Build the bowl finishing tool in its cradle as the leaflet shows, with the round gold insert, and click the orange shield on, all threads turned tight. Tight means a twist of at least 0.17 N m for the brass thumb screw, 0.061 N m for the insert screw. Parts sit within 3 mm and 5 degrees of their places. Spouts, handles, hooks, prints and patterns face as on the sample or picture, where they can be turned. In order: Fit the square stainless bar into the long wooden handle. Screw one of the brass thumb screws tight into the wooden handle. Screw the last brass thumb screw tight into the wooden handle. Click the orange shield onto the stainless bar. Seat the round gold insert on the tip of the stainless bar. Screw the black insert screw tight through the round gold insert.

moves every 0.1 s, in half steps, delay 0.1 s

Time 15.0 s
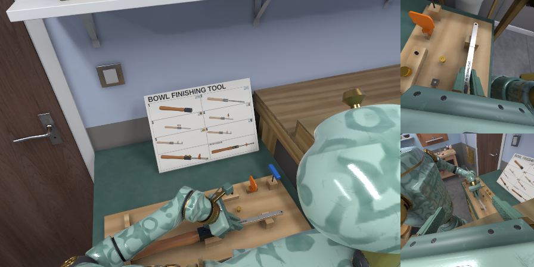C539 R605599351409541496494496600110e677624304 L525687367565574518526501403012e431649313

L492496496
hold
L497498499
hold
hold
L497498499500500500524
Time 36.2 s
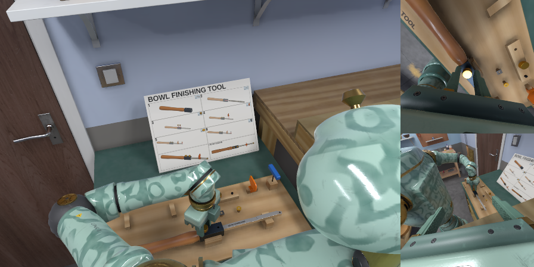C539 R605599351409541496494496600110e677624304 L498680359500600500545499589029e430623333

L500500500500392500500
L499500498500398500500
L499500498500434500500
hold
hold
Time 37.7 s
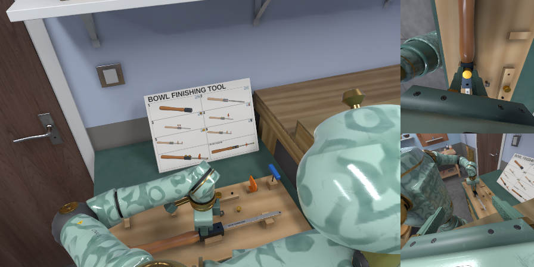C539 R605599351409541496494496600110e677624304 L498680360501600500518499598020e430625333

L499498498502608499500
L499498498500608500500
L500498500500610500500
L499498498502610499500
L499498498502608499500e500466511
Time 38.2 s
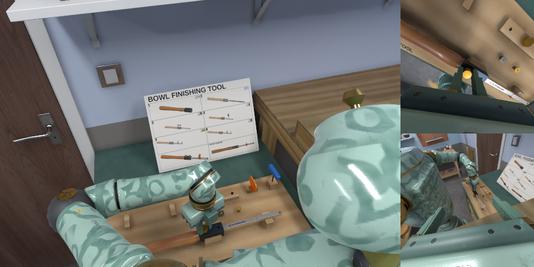C539 R605599351409541496494496600110e677624304 L498681360500600500587500549020e430619335

L499498498502608499500
L499498498500610500500
L499498498500610500500
L497498499499608498500
L497498499499608498500
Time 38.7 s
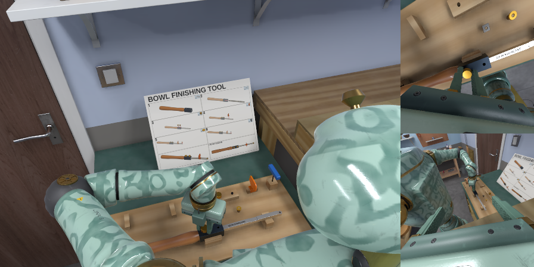C539 R605599351409541496494496600110e677624304 L498681360500600501589501455020e430611338

L497498499502608499500
L497498499502608499500
L497498499500608500500
L497498499500608500500
L497498499500610500500
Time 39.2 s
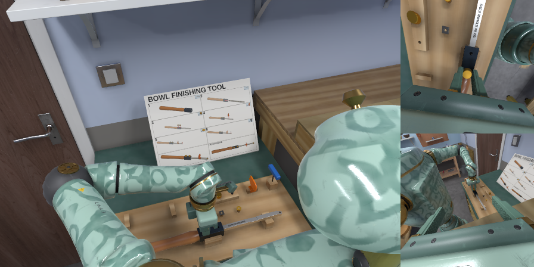C539 R605599351409541496494496600110e677624304 L498681360500600501512501401020e431604339

L497498499500610500500e507464508
L497498499502608499500
L497498499502608499500
L498498501502608499500
L498498501502610499500
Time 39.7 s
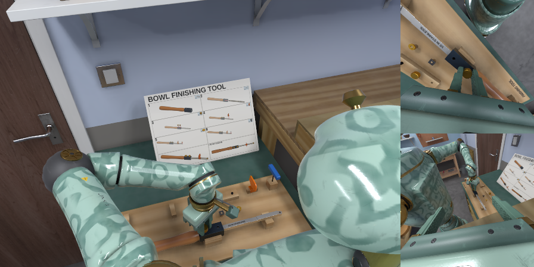C539 R605599351409541496494496600110e677624304 L498681359500600501425501434020e433597341

L498498501502610499500
L498498501502610499500
L500498500502602499500
L500498500502566499500
hold
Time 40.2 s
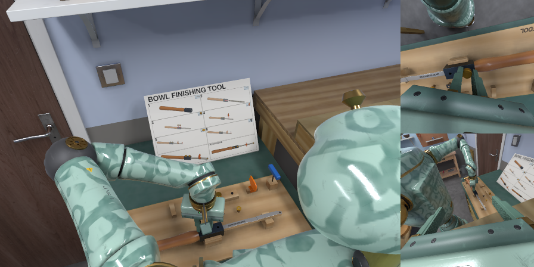C539 R605599351409541496494496600110e677624304 L498681359500600500403500524020e436590343

hold
hold
L500498500502500499510
L500498500502500499509
hold
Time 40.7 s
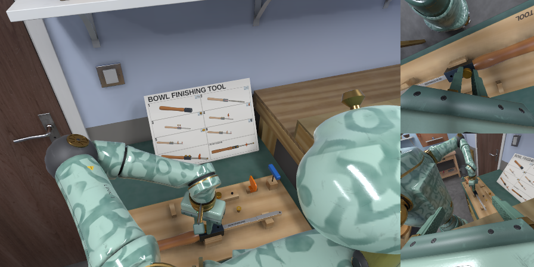C539 R605599351409541496494496600110e677624304 L498681359500600501406499535030e437589343

L500500500499500498500
L500500500499476498500
L500500500500436500500
L499500498500404500500
L499498498500392500500
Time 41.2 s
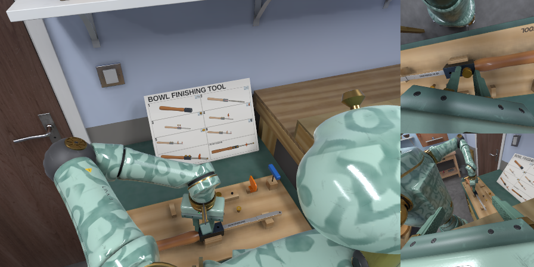C539 R605599351409541496494496600110e677624304 L498681360500600501400500507029e436591343

L500498500498392501500
L500500500498390501500
L500500500500390500500
L499500498500392500500
L499500498500392500500
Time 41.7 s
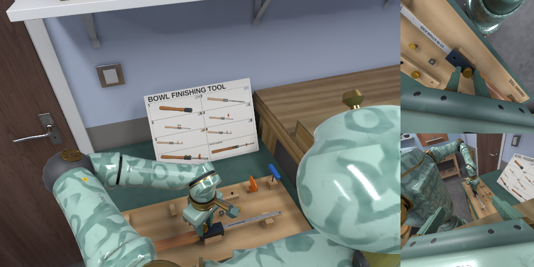C539 R605599351409541496494496600110e677624304 L498680360500600501439500421029e433598341

L499500498500390500500
L500500500500390500500
L500500500500392500500
L500500500500392500500
L499500498500392500500
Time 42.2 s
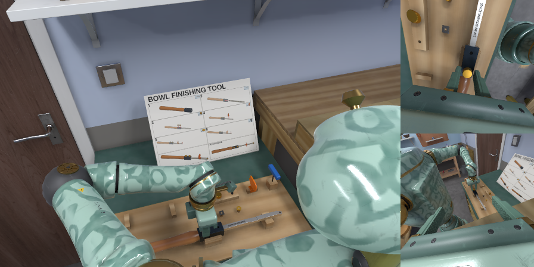C539 R605599351409541496494496600110e677624304 L498681360500600500531500405029e431605339

L500500500500392500500
L500500500500392500500
L500500500500392500500
L499500498500392500500
L499498498500392500500
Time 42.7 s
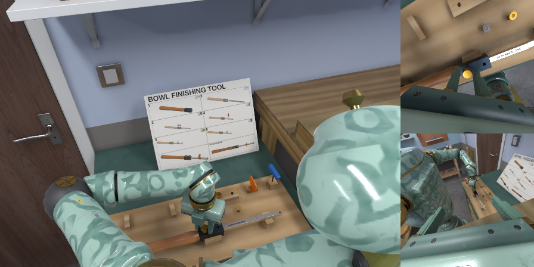C539 R605599351409541496494496600110e677624304 L498681360501600501596499473029e430612337

L500498500500390500500e500520494
L500500500500390500500
L502500499498392501500
L499500498498392501500
L499500498500392500500
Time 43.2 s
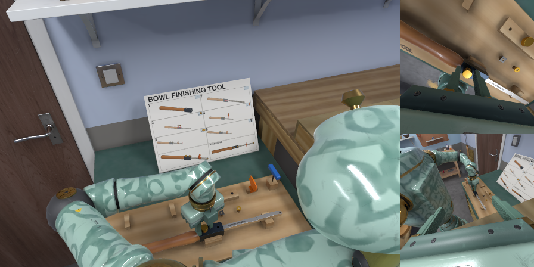C539 R605599351409541496494496600110e677624304 L498680360501600500576499565029e429619335

L499500498501392502500
L500500500500392500500
L500500500500392500500
L500500500498392501500
L502500499498414501500
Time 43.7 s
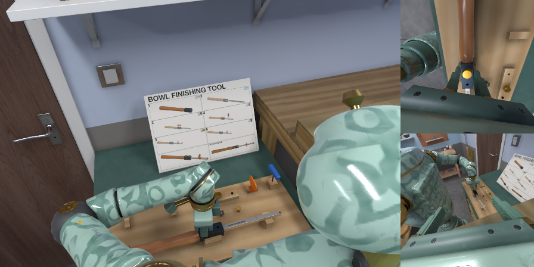C539 R605599351409541496494496600110e677624304 L498681360501600501480499598029e430628331

L500500500500456500500
hold
hold
L499498498500500500471
hold
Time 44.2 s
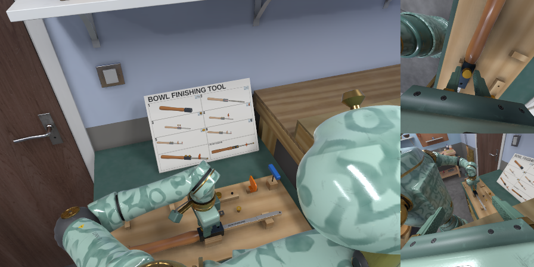C539 R605599351409541496494496600110e677624304 L498681360501600501461500592021e431630331

hold
hold
L500498500500524500500
L500498500500566500500
L500498500500596500500
L500498500500608500500
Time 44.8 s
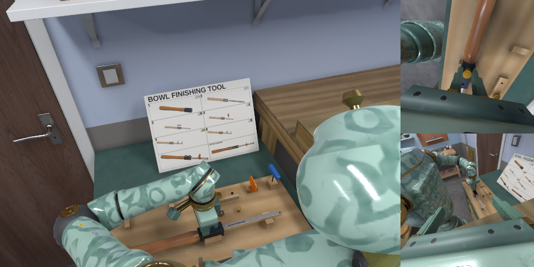C539 R605599351409541496494496600110e677624304 L498681360501600501480500598020e430628331

L500498500502608499500
L499498498502610499500
L499498498500610500500
L500498500500610500500
L500498500502608499500
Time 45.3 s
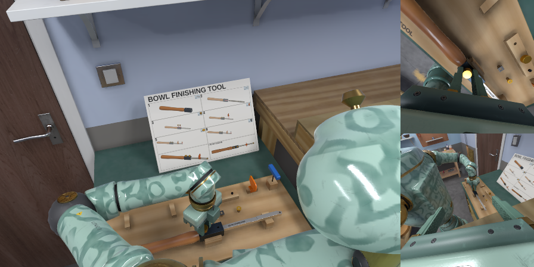C539 R605599351409541496494496600110e677624304 L498681360500600500577500564020e430619335

L500498500502608499500
L499498498500608500500
L499498498502610499500
L499498498502610499500
L497498499500608500500e501466508
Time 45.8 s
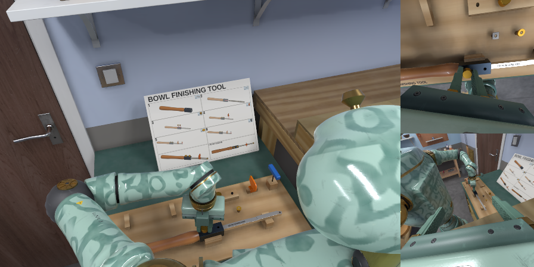C539 R605599351409541496494496600110e677624304 L498681360500600501598500482020e430614337

L498498501500608500500
L498498501500608500500
L497498499500610500500
L497498499500610500500
L497498499500608500500
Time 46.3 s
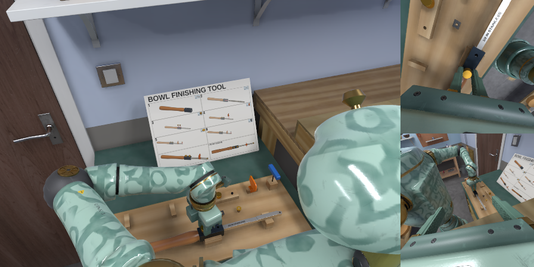C539 R605599351409541496494496600110e677624304 L498681360500600501539501408020e431606339

L497498499500608500500
L497498499502608499500
L498498501502610499500
L498498501500610500500
L498498501500610500500e512466509
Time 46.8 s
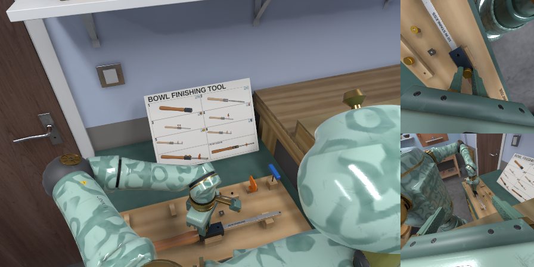C539 R605599351409541496494496600110e677624304 L498681360500600501446501416020e432599341

L498498501502608499500
L498498501502608499500
L498498501502610499500
L498498501502610499500
L500498500502586499500
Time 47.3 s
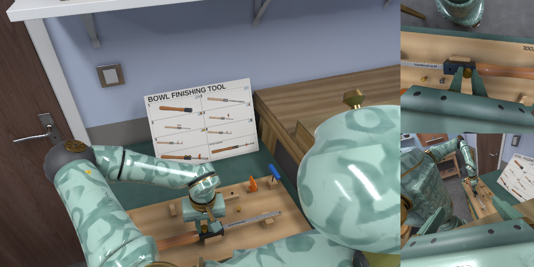C539 R605599351409541496494496600110e677624304 L498681359500600500400500498020e435592343

L501498502502544499500
hold
hold
hold
L500498500500500500510
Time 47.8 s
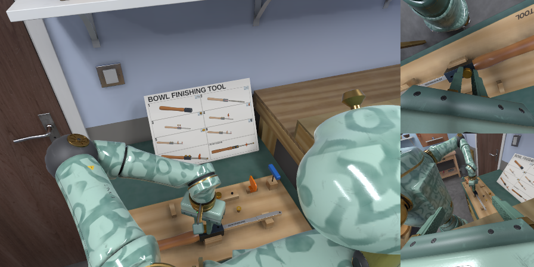C539 R605599351409541496494496600110e677624304 L498681359500600501407500537020e437589343

L500498500500500500509
hold
hold
L500500500502476499500
L500500500500434500500
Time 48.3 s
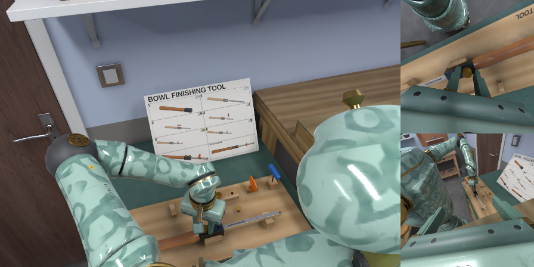C539 R605599351409541496494496600110e677624304 L498681360500600501407500536029e437589343

L500500500500402500500
L499500498500392500500
L499500498500392500500
L499500498499392498500
L500500500499390498500
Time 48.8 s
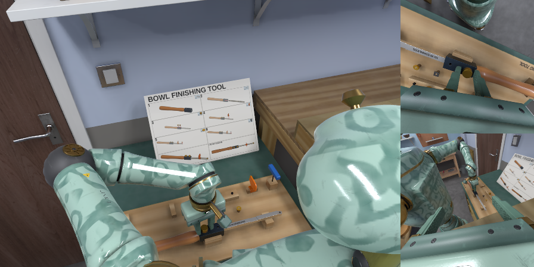C539 R605599351409541496494496600110e677624304 L498681360500600501413500451029e434595342

L500498500500390500500
L500498500500392500500
L499500498500392500500
L499500498500392500500
L500500500500392500500
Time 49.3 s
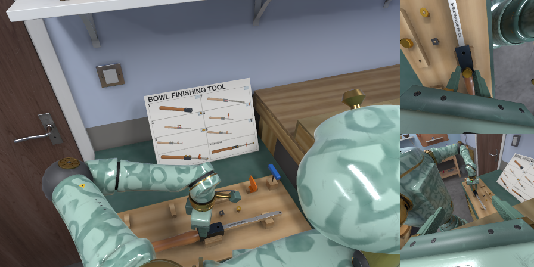C539 R605599351409541496494496600110e677624304 L498681360500600501492501400029e432602340

L500500500500390500500
L499500498500392500500
L499500498500392500500
L500500500500392500500
L500500500500390500500
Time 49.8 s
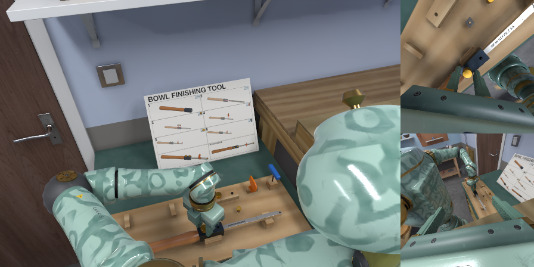C539 R605599351409541496494496600110e677624304 L498681360500600501578500438029e430609338

L500498500500390500500e497520492
L499498498500392500500
L499500498500392500500
L499502498500390500500
L500500500500390500500
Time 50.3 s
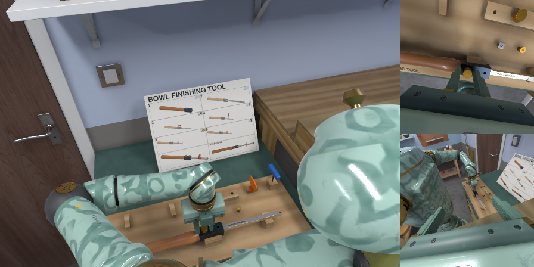C539 R605599351409541496494496600110e677624304 L498681360500600501595499530029e429616336

L500500500498392501500
L502500499498392501500
L502500499500392500500
L499498498500390500500
L499500498500392500500
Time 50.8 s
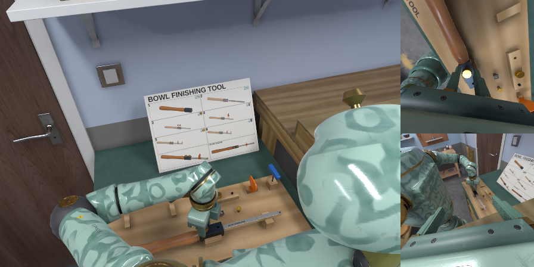C539 R605599351409541496494496600110e677624304 L498681360500600501528499596029e430624333

L499500498500392500500
L500500500500414500500
L500500500500456500500
hold
hold
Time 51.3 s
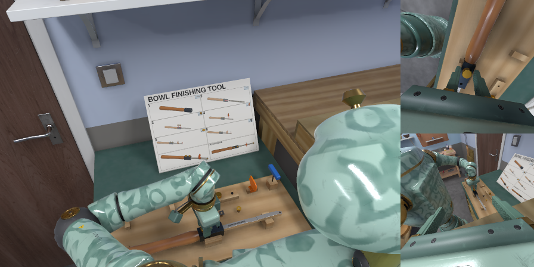C539 R605599351409541496494496600110e677624304 L498681360501600501461499592029e431630330

L499498498500500500471
hold
hold
hold
L500500500500524500500
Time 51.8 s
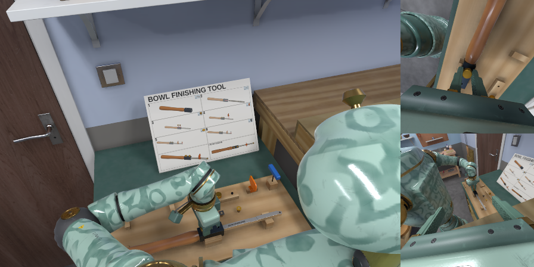C539 R605599351409541496494496600110e677624304 L498681360501600501460499592020e431630330

L500500500500566500500
L500500500500598500500
L500500500500608500500
L500500500500608500500
L499500498500608500500
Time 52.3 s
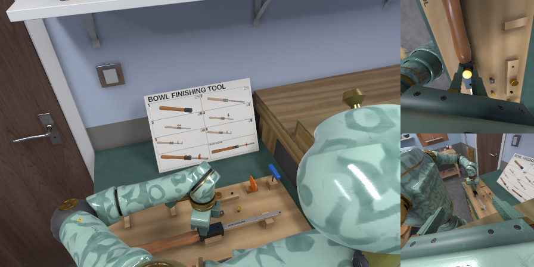C539 R605599351409541496494496600110e677624304 L498681360500600501538499593020e430624333

L499498498502608499500
L499498498500610500500
L500500500500610500500
L500498500502608499500
L500498500502608499500e500466511
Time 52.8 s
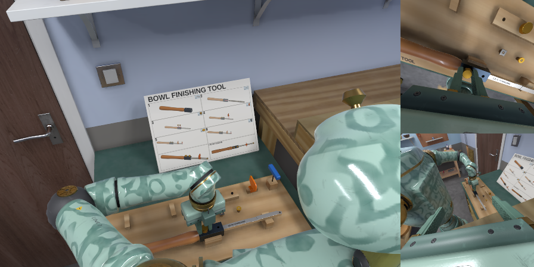C539 R605599351409541496494496600110e677624304 L498681360500600501598500521020e430616336

L499498498502608499500
L499498498502608499500
L499498498500610500500
L498498501500610500500
L498498501499608498500
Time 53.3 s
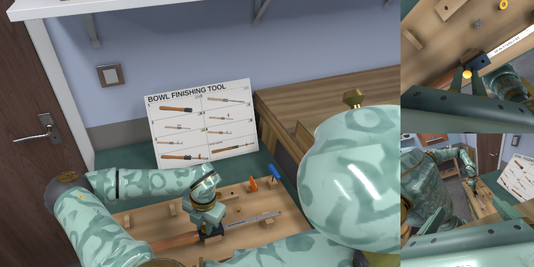C539 R605599351409541496494496600110e677624304 L498681360500600501578500437020e430610338

L498498501502608499500
L497498499502608499500
L497498499502610499500
L497498499500610500500
L498498501500608500500e507468508
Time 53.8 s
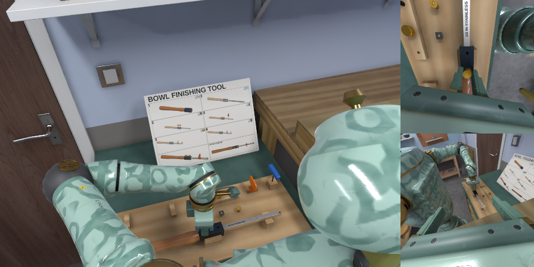C539 R605599351409541496494496600110e677624304 L498681360500600501492501400020e431603340

L498498501500608500500
L498498501502610499500
L498498501502610499500
L498498501502610499500
L498498501502610499500
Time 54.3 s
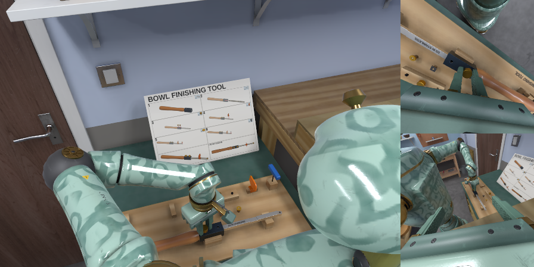C539 R605599351409541496494496600110e677624304 L498681360500600500413500451021e434596342

L500498500502612499500
L499498498501612502500
L499498496501590502500
L499498498500548500500
L497498499500516500500
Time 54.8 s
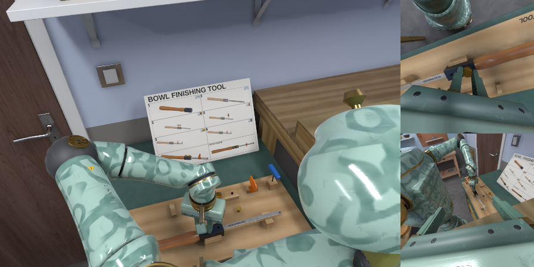C539 R605599351409541496494496600110e677624304 L498681360501600501406500535020e436590343

hold
hold
L497498499500502500511
hold
hold
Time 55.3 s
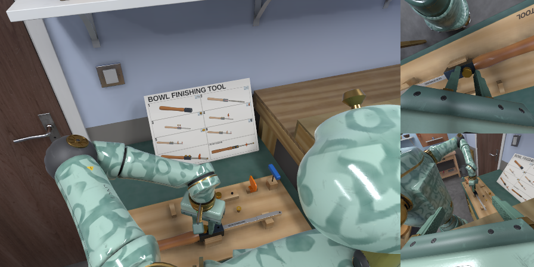C539 R605599351409541496494496600110e677624304 L498681360501600501407501536031e436590343

hold
L502500499
hold
hold
hold
L500484500
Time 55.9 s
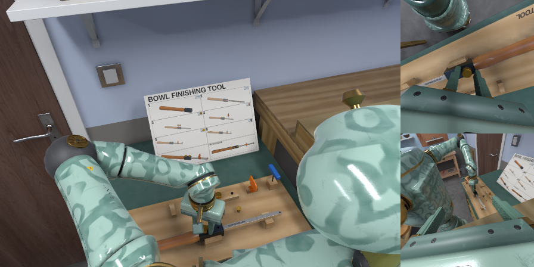C539 R605599351409541496494496600110e677624304 L498681360501600501407500537031e436590343

L501470504500494500500
L508466523500464500500
L516472545500432500504e519492512
L522482562500410500500
L523494570498402501505
